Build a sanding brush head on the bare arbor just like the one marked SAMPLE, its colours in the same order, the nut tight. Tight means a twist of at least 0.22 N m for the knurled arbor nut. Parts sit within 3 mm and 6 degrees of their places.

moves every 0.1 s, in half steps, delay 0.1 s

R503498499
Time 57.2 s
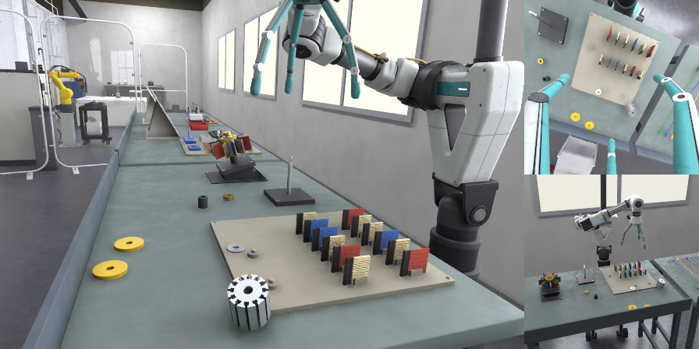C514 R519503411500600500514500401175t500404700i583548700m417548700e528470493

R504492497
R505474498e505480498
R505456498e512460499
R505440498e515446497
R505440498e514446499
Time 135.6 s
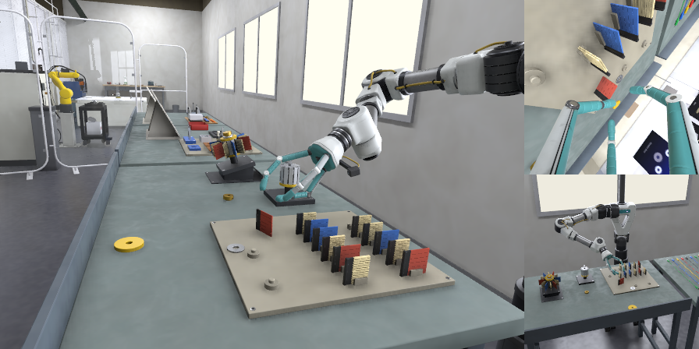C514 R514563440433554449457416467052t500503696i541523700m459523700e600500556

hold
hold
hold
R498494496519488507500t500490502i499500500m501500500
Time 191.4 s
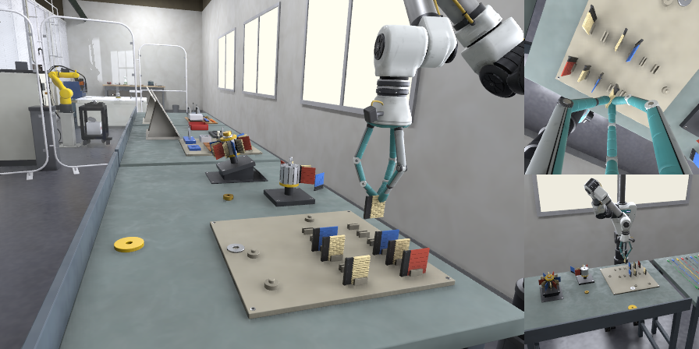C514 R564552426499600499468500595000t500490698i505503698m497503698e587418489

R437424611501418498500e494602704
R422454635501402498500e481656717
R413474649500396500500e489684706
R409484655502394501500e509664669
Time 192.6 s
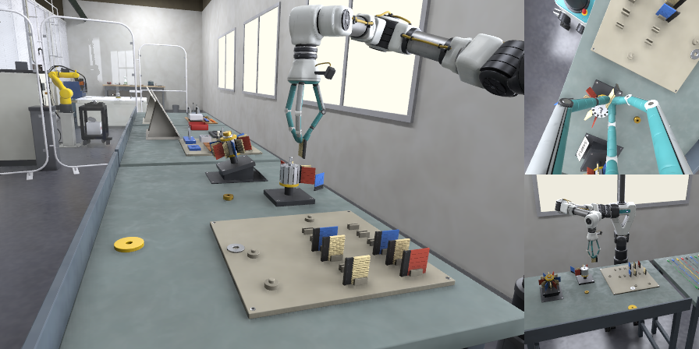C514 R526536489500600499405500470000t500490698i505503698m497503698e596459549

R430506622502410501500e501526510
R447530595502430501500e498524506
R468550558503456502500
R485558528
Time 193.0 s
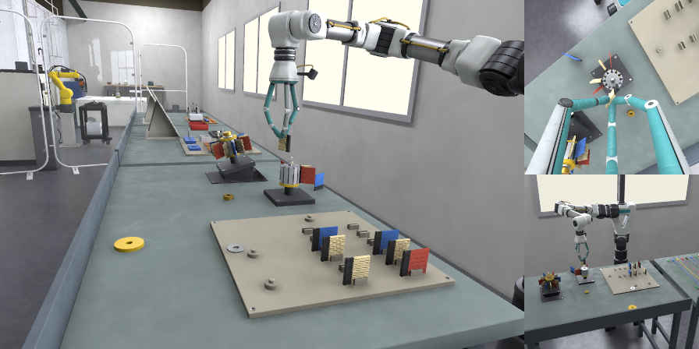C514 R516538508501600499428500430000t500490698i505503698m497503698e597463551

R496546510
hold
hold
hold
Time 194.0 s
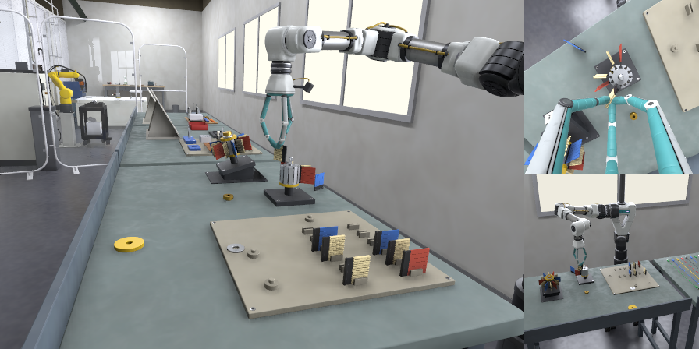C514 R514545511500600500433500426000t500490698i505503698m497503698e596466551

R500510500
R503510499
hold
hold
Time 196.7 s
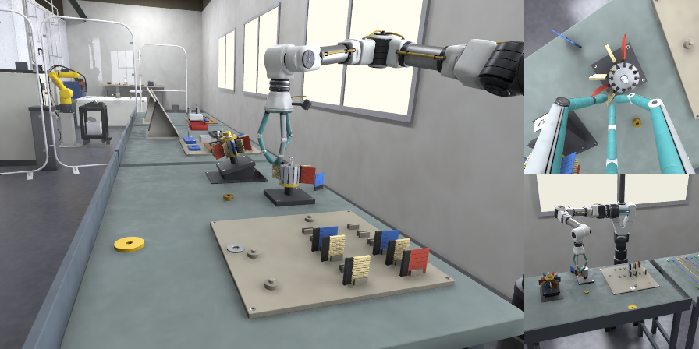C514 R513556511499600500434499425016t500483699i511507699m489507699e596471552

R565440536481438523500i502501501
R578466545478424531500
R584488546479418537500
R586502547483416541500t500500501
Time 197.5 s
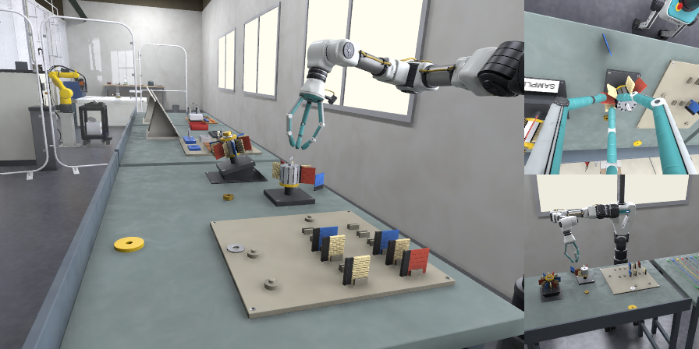C514 R532546522476593474503474403023t500482700i515509700m485509699e635494571

R585532544497424562500e660620478
R584538546500426564500e654622462
R583554545502432565500e644616449
R576572541505438563500e626610440
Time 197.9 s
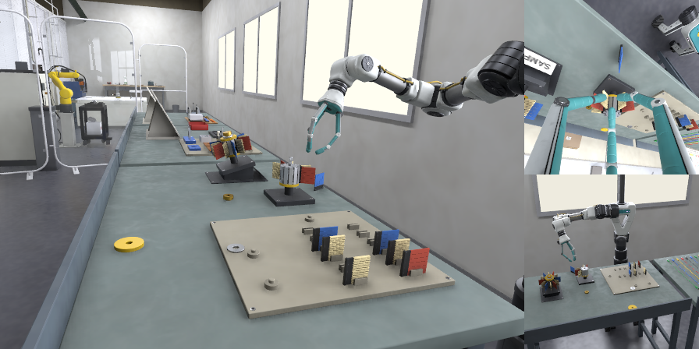C514 R544551528462583459548480415023t500482700i515509700m485509699e660512569

R557582529505454548500e594586445
R537580516504472531500e558558461
R517558506e528530478
hold
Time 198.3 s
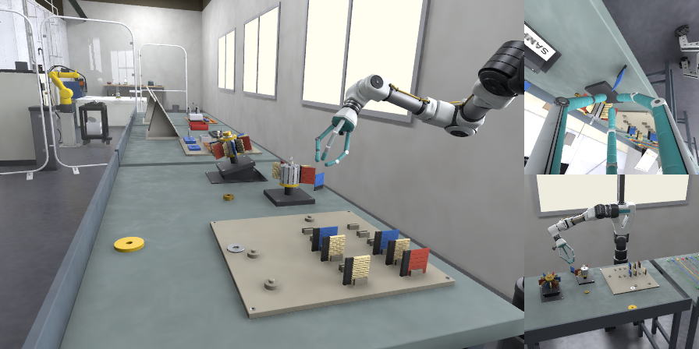C514 R553561533453572448573498431023t500482700i515509700m485509699e677527561

R503512499
hold
hold
hold
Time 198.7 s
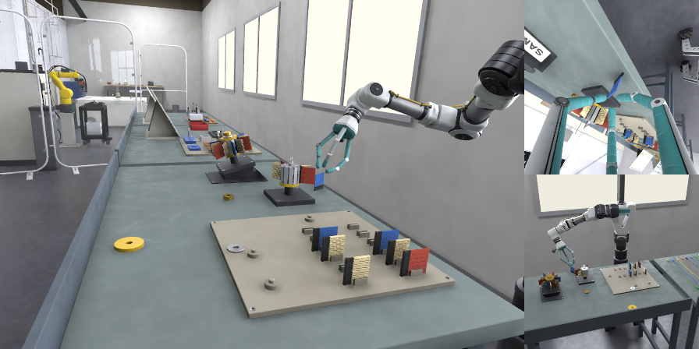C514 R554566533452571448574501433023t500482700i515509700m485509699e679528560

R503512499
R502526501
R502534501
R502534501
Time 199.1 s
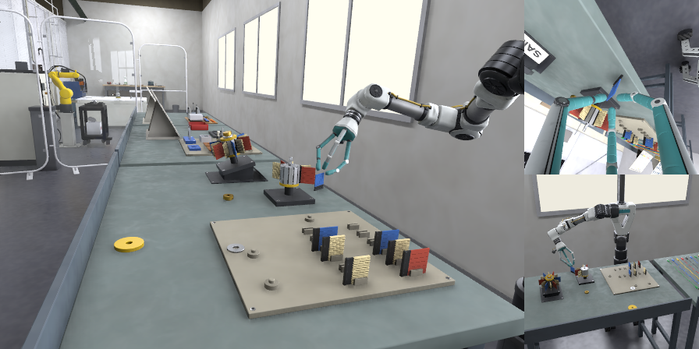C514 R554568534453571448574500433023t500482700i515509700m485509699e679528559

R502528501e499512494
R501522498
R501514498
hold
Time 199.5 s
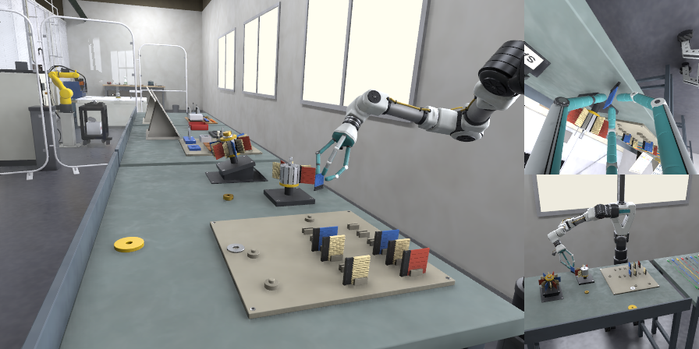C514 R554573534452571448574500433023t500482700i515509700m485509699e679530559

hold
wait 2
Rt500506500i496497500m503497501
hold
Rt500506500i495497500m504497500
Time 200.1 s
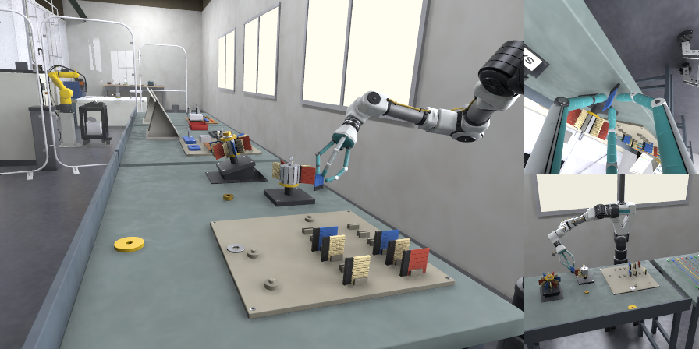C514 R554574534452571448574501433021t500483700i514509700m485509699e680530558

Rt500506500i495497500m506497500
Rt500506500i495497500
Rt500506500i495497500m505497500
Rt500501499i499499499m506497499
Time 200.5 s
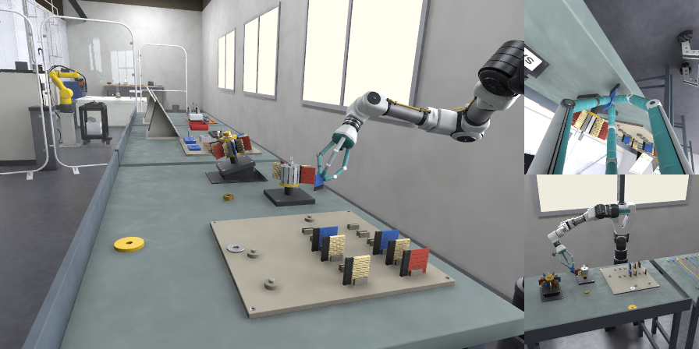C514 R554574534452571448574501433006t500492700i508505700m491505700e680530558

Rt500503499i498499499m502498499
Rt500509496i491494496m508494496
Rt500516494i484490493m513491493
Rt500519492i480486490m519487490
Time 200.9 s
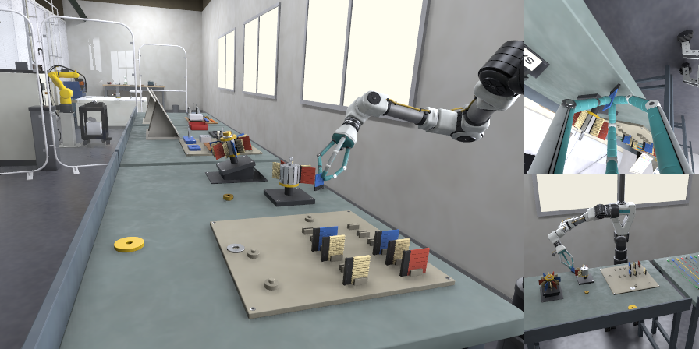C514 R554574534452571448574501433002t500493700i506505699m495504700e680530558

hold
R501494498i482486491
R501488498i483486491
R501480498
R501472498498500499500
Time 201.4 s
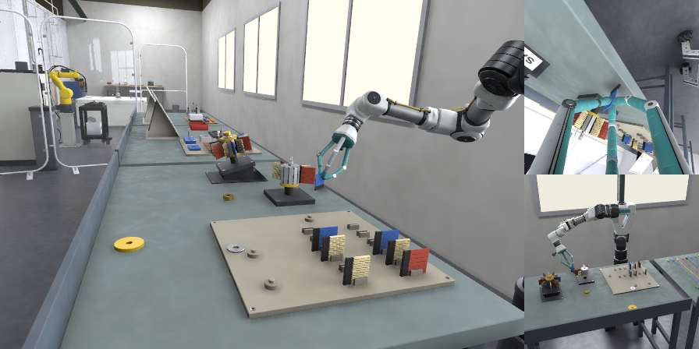C514 R554573534452571448574501433000t500494699i504504699m496504699e680530559

R502460497
R502448497e491492506
R502442497500500500500i483485491m517486491e491492506
R501438498e491492506
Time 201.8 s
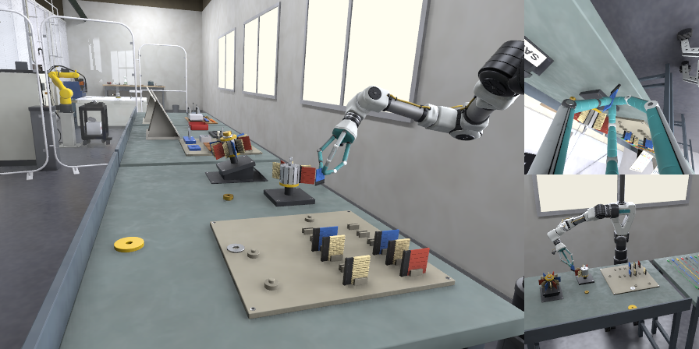C514 R554568534453571447574500433000t500494699i504504699m496504699e679528559

R501450498e491492506
R501466498
R501482498
hold
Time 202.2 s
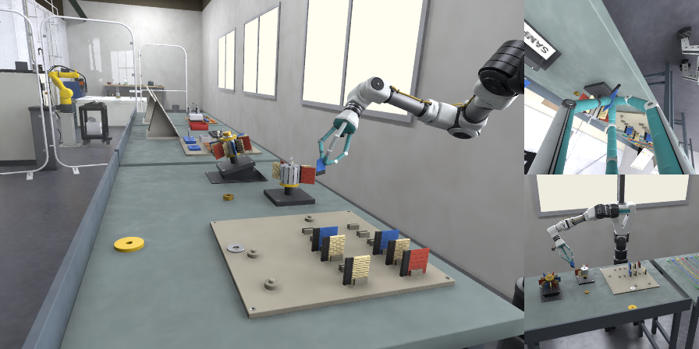C514 R554561534453571448574500433000t500494699i504504699m496504699e678527560

hold
Rt500517493i484484491
hold
R498498499496506495500
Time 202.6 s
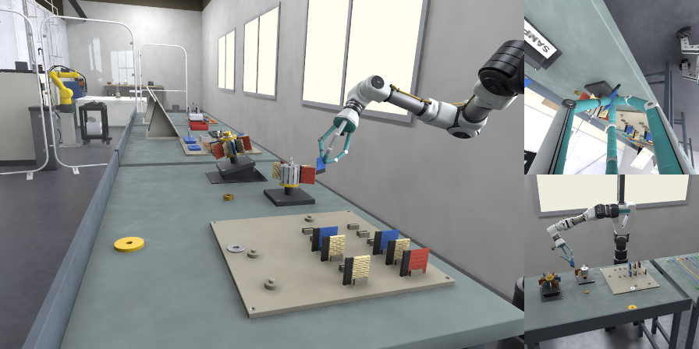C514 R554560534453571447574500433000t500494699i504503699m496503699e678527560

R493498500489518488500
R490500501481530478500i484484491m516486491
R486500503473538471500e485490509
R485500505471544467500e485490509
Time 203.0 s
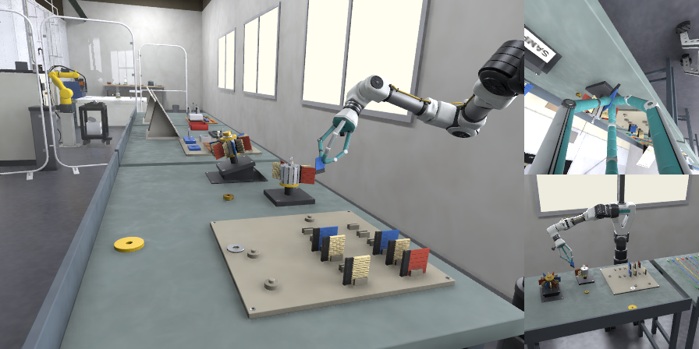C514 R553560534452571448569493428000t500494699i504503699m496503699e677526561

R485500505470546465500e482488510
R485500505470546465500e482488510
R485500505470546465500
R484500507469546464500
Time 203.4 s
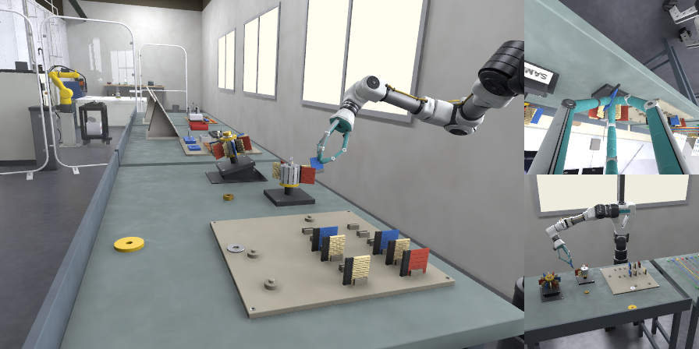C514 R550560535453571447548471417000t500493699i504503699m496503699e675524562

R484500507469546464500
R483500504470546465500i485484491m515486492
R483500504470546465500e482486510
R483500504470546465500e480488509
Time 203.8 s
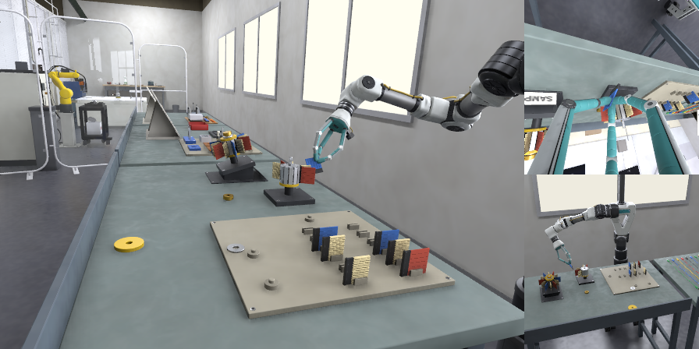C514 R548561536454571447520450416000t500493699i504503699m496503699e673521564

R485500505470546465500e481490507
R484500507469548464500
R484500507469548464500
R485500505470546465500
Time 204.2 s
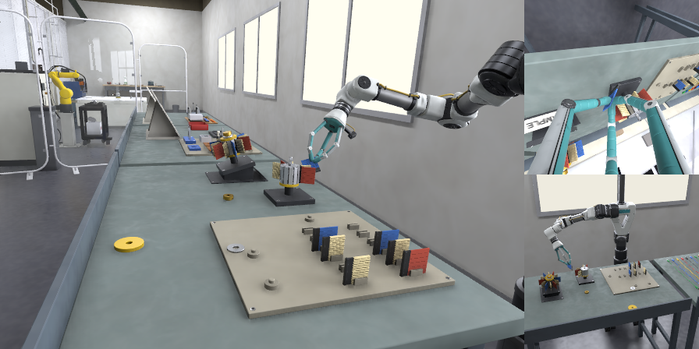C514 R545561537454571447489436424000t500493699i504503699m496503699e670519566

R485502505470546465500
R485504505470546465500e481488507
R485504505470546465500
R483506504470548465500i486484491m514486492
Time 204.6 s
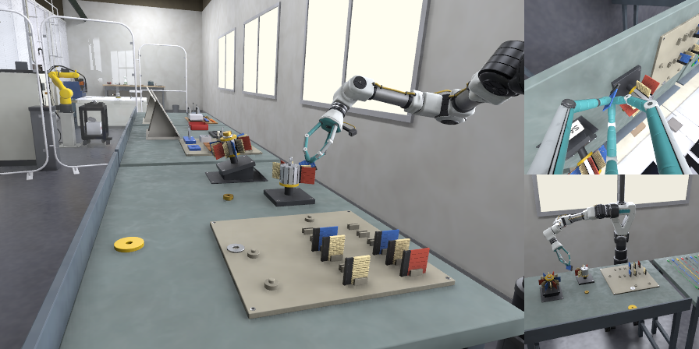C514 R543562539454571447459430442000t500493699i504503699m496503699e668516567

R484506507470548465500
R485508505470546465500
R485510505470546465500
R484510507470546465500e477486507
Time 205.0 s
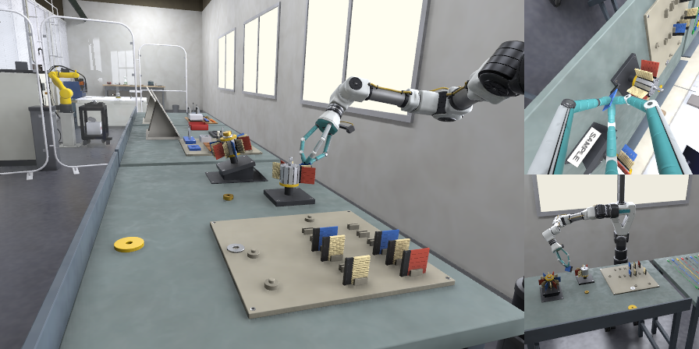C514 R540563540454571447434433466000t500493699i504502699m495502699e665514568

R483510504470546465500e480486506
R485510505470548465500e478490505
R485510505470548465500
R485510505470548465500t500519493i487483492m513486493
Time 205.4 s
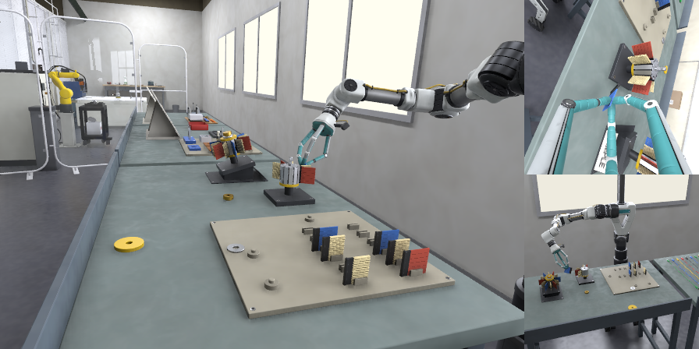C514 R537565541455571446418444495000t500493699i504502699m495502699e662511569

R485510505470546465500
R484510507469546464500i481489491m519489491
R484510507470546465500
R485510505470546465500
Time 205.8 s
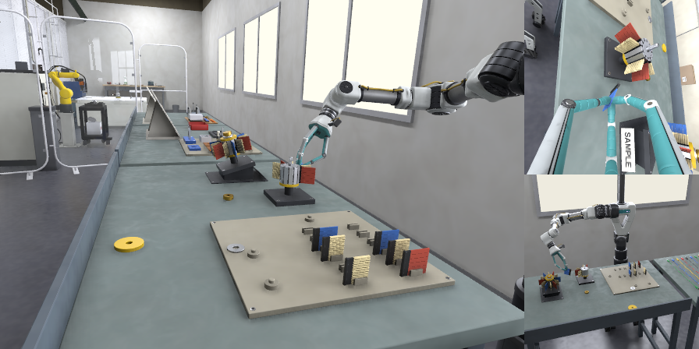C514 R535567542455571446411462524000t500493699i504502699m496502699e659508570

R485510505470546465500e476484504
R485508505472546466500e475488503
R488510504474542467500e475488503
R491506504479534473500e480492502
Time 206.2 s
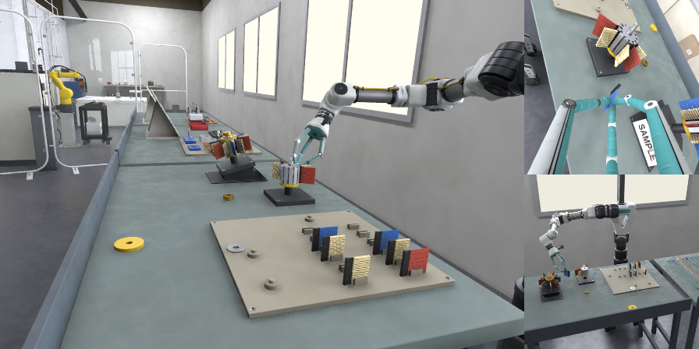C514 R532569543455571446415484550000t500494699i504504699m496504699e656506571

Re483496501
hold
hold
Rt500517493i482486490m518487490
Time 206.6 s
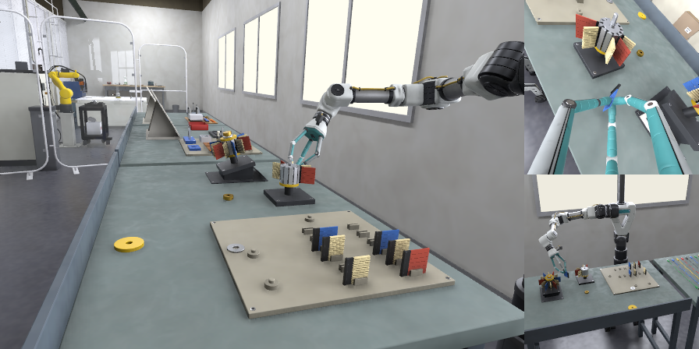C514 R530570544455571446422499563000t500494699i504504699m496504699e654505571

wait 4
R504496498
hold
hold
R504504498498500499500
R501512498
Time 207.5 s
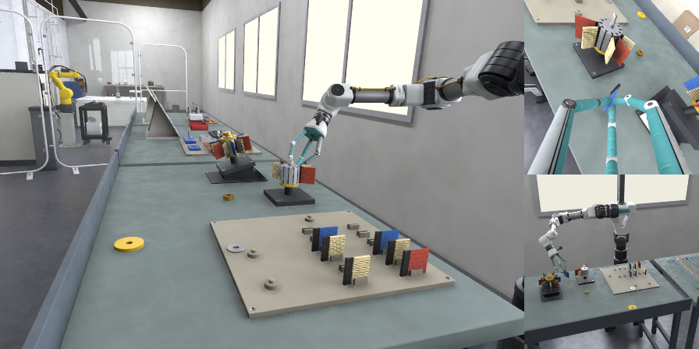C514 R530570544455571446422499563000t500494699i504503699m496503699e654505571

R501514498497500498500
R501512498
R501510498
R504508498
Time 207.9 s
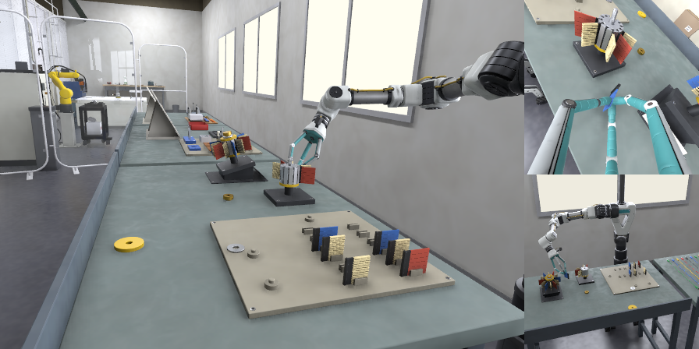C514 R530573544456571445422501563000t500494699i504503699m496503699e653504571

hold
R504502498
hold
hold
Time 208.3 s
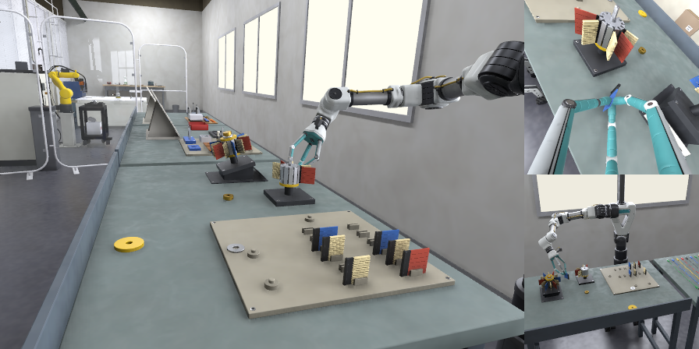C514 R530574543456571444422501563000t500494699i504503699m496503699e653504571

hold
Rt500513495i486489493m514490493
Rt500504499i495496498m505496498
Rt500499500i501500500m499500500
Rt500499500i501501500m499501500
Rt500499500i501501500m499501500
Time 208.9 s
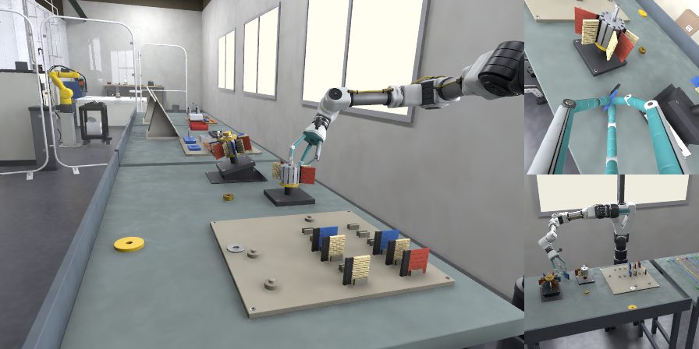C514 R530574543456571444422501563002t500492700i505504699m495504699e653504571

Rt500499500i502501500m498501500
Rt500495500i505502500m495502500
Rt500490499i509504500m491504500
Rt500493500
hold
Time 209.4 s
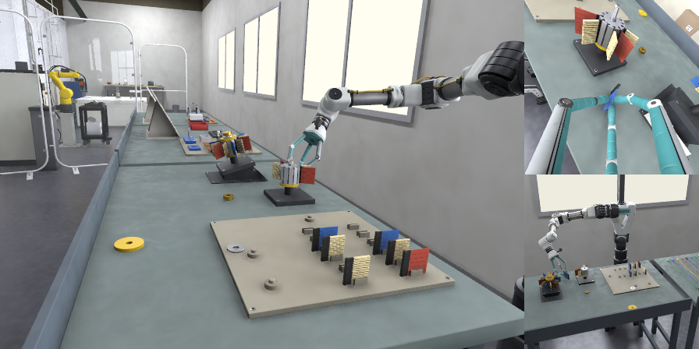C514 R530574543456571444422501563014t500486700i511507699m489507699e653504571

hold
R504490500508500495500
R506484502516500489500
R507480504522500483500
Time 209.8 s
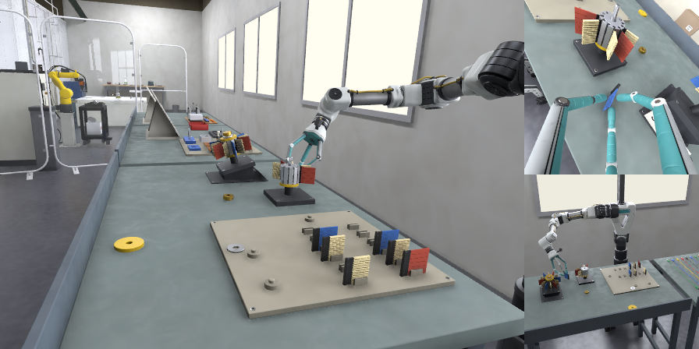C514 R531574544456571445422501563022t500482700i515509699m485509699e653504571

R508480503524500480500
R507478504526502478500
R507478504527502479500
R504478500528502478500
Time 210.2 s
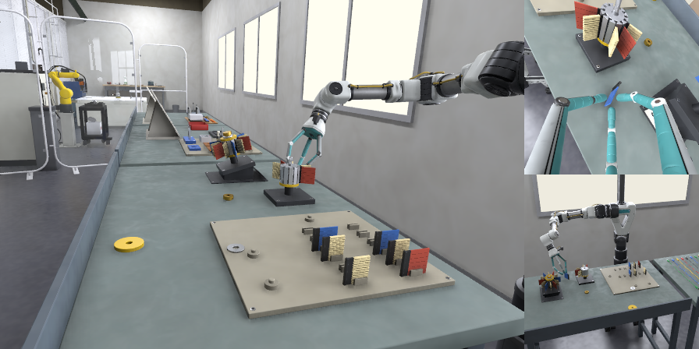C514 R532572545464581454422501563023t500482700i515509699m485509699e650500572

R502480497528500478500
R495480490529500476500
R489482484532500475500
R485482479532500475500
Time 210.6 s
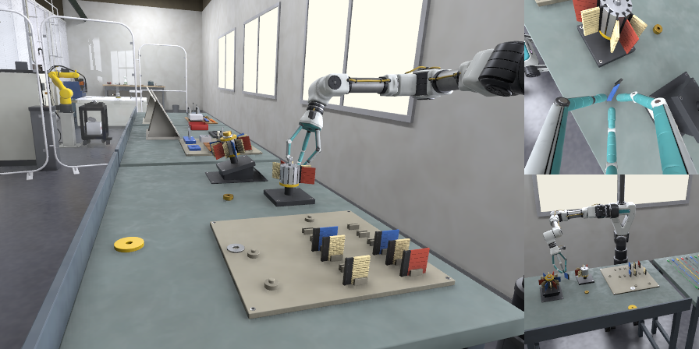C514 R532570546474590466423501564023t500482700i515509699m485509699e644496572

R483482475533502474500
R483484475533502474500
R483484475533502474500
R484484476532500475500
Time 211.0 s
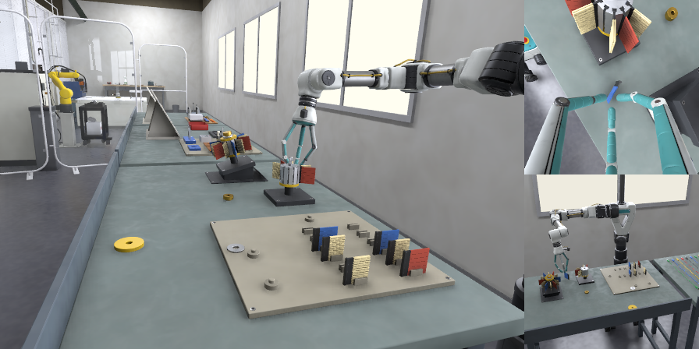C514 R531568544486598482423501564023t500482700i515509699m485509699e632490570

R486486477528500478500
R492490483521500485500
R495492490
hold
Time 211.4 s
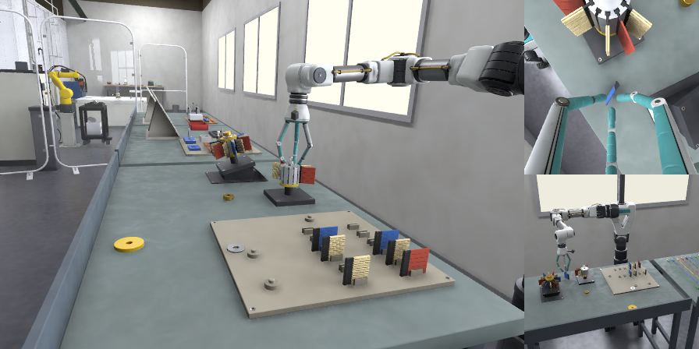C514 R529567542499600497424501564023t500482700i515509699m485509699e619486566

hold
hold
R504516498t500504500i498498500m502498500
R504532498t500506500i496497500m504497500
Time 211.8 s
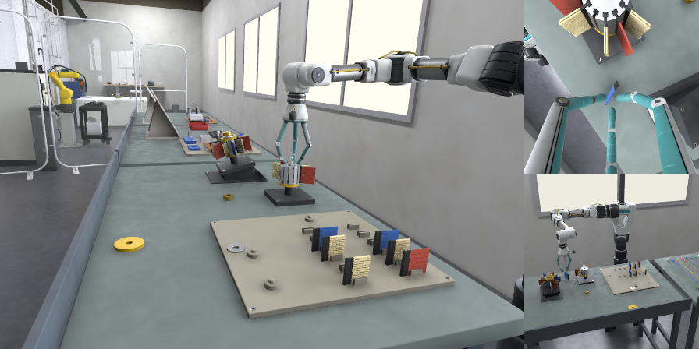C514 R528567541500600500424500565023t500482700i515509699m485509699e617485566

R504536498500502500500t500506500
R504526498t500506500i496498500m504498500
R504512498t500506500i496498500m504498500
R504504498t500506500i496498500m504498500
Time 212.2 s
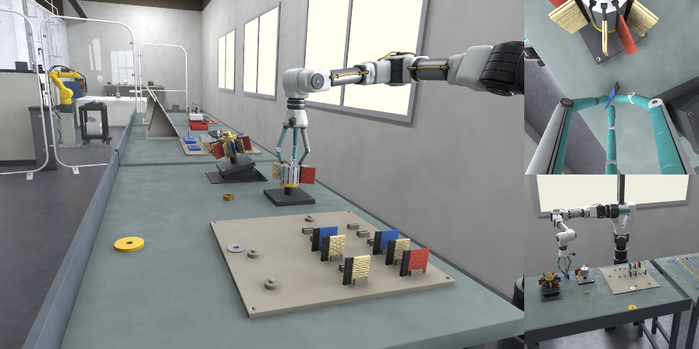C514 R528572541500600500424500565011t500490700i511506699m489506699e617485566

Rt500502500i496498500m504497500
Rt500500499i500499500m505497500
Ri501500500m505496500
Rt500503499i499498499m501498499
